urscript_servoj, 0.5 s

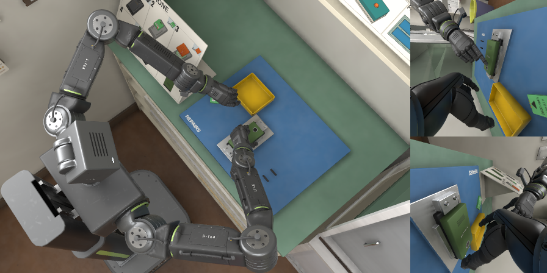R joints 115 49 -136 119 18 -15 23, 532 -122 79, 71 0 -70, 0 100 0, 49, tips 13 -3 105, 13 81 106, 5 37 62, -8 34 56, -18 33 50. L joints 110 33 -121 108 -135 22 -173, 572 16 126, 71 0 -71, 1 100 0, 41, tips 13 -3 105, 13 -76 105, 5 -37 62, -8 -34 56, -18 -33 50. Torso joints 633. Base. Camera 157 -394 1448, 18 25 -95, 78 -62 -2
servoj([2.0009, 0.8554, -2.3799, 2.0849, 0.3120, -0.2554, 0.4083]) # right
rq_move(100) # right
set_thumb([0.013, -0.003, 0.105]) # right
set_index([0.013, 0.081, 0.106]) # right
set_middle([0.005, 0.037, 0.062]) # right
set_ring([-0.008, 0.034, 0.056]) # right
set_little([-0.018, 0.033, 0.050]) # right
servoj([1.9194, 0.5700, -2.1096, 1.8925, -2.3596, 0.3825, -3.0128]) # left
rq_move(127) # left
set_thumb([0.013, -0.003, 0.105]) # left
set_index([0.013, -0.076, 0.105]) # left
set_middle([0.005, -0.037, 0.062]) # left
set_ring([-0.008, -0.034, 0.056]) # left
set_little([-0.018, -0.033, 0.050]) # left
set_torso([0.633])
set_base([0.000, 0.000, 0.0000])

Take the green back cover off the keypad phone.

servoj([1.8331, 0.8765, -2.2891, 2.0661, 0.2147, -0.2977, 0.4065]) # right
rq_move(129) # right
set_thumb([0.013, 0.005, 0.105]) # right
set_index([0.013, 0.076, 0.106]) # right
set_middle([0.005, 0.037, 0.063]) # right
set_ring([-0.009, 0.034, 0.055]) # right
set_thumb([0.012, -0.003, 0.105]) # left
set_little([-0.018, -0.033, 0.051]) # left
set_base([0.000, 0.000, 0.0001])
